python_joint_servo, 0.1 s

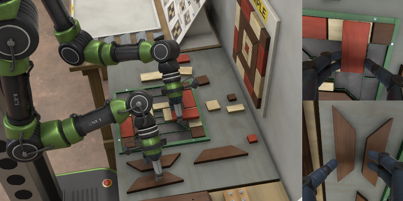R joints -4 -17 122 -40 -97 -104, 361 -269 51, 1 1 -100, -18 98 1, 55, tips 0 -37 145, 12 36 146, -12 35 146. L joints -29 8 98 32 -81 119, 476 -59 58, 9 1 -100, -1 -100 -1, 40, tips 0 29 145, 12 -28 147, -12 -28 146. Torso joints 649. Base. Camera 323 -1066 1107, 5 72 -69, 99 -14 -8
right.servo_j([-0.072, -0.297, 2.135, -0.690, -1.699, -1.820])
right.gripper.move(0.055)
right.move_thumb(0.000, -0.037, 0.145)
right.move_index(0.012, 0.036, 0.146)
right.move_middle(-0.012, 0.035, 0.146)
left.servo_j([-0.510, 0.142, 1.702, 0.559, -1.420, 2.078])
left.gripper.move(0.040)
left.move_thumb(0.000, 0.029, 0.145)
left.move_index(0.012, -0.028, 0.147)
left.move_middle(-0.012, -0.028, 0.146)
torso.move(0.649)
base.move(0.000, 0.000, 0.000)

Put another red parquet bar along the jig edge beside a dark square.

right.servo_j([-0.010, -0.293, 2.123, -0.705, -1.726, -1.780])
right.gripper.move(0.056)
right.move_middle(-0.012, 0.036, 0.146)
left.servo_j([-0.650, 0.137, 1.683, 0.510, -1.328, 2.185])
left.gripper.move(0.025)
left.move_thumb(0.000, 0.020, 0.142)
left.move_index(0.012, -0.021, 0.145)
left.move_middle(-0.012, -0.020, 0.145)
